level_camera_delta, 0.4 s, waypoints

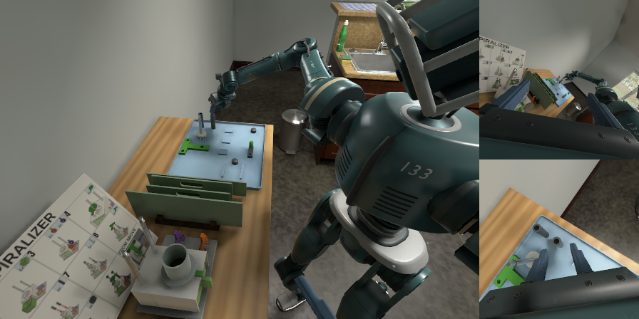R -101 592 1017, -34 86 39, 78 1 63, 42. L 23 292 74, -40 10 91, 82 -41 40, 110. Base. Camera 715, 1 66 75, 100 -1 0

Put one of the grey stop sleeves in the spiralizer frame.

R479548518500500499500 L499500500 B500500500
